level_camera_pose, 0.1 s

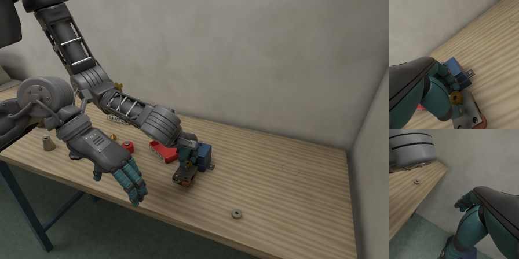R -164 397 383, 0 100 0, 92 0 -40, 96, tips 15 -12 123, 21 106 124, 4 106 125, -13 107 122. L -25 518 586, 0 100 -1, -40 0 -92, 29, tips 15 -25 124, 24 -69 125, 6 -70 125, -10 -41 60. Base. Camera 597, 0 56 83, 100 1 0
R459599346500600500592500460096t500500500i500500500m500500500r500500500 L494629396500600499460500408029t500500500i500500500m500500500r500500500 B500500500

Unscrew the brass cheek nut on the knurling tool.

L494629397500600499460500408032t500502500i500499500m501499500r500501505
